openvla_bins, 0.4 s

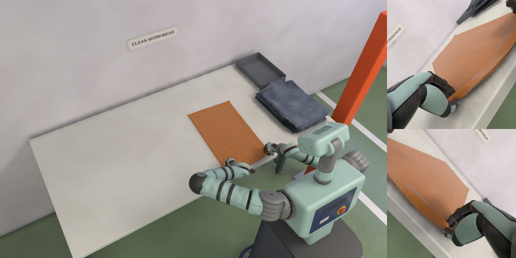R 419 138 1954, -10 55 83, -51 -74 43, 2, tips 14 36 101, 18 51 104, 3 50 104. L 198 217 1876, -7 54 84, 33 81 -49, 3, tips 14 -35 101, 17 -50 104, 3 -52 104. Base. Camera 1554, 3 -66 -75

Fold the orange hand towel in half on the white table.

130 130 126 128 128 128 0 128 129 128 128 127 128 128 127 128 129 130 126 129 128 128 0 128 127 128 128 129 128 128 129 128 128 128 128
